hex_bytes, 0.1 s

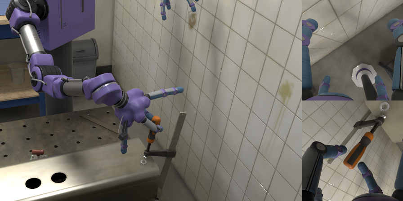R 92 838 1135, 65 68 34, -46 -1 89, 45, tips 0 -33 179, 146 0 157, 0 32 179, -146 0 157. L 222 724 1993, 43 90 -8, 49 -30 -82, 195, tips 0 110 179, 110 0 179, 0 -110 179, -110 0 179. Camera 1136, 5 55 83, 100 -10 0

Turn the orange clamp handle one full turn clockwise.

7FB8028057EF7F97F5C448008008008008008008008008008008008008007FF800800800800000800800800800800800800800800800800800
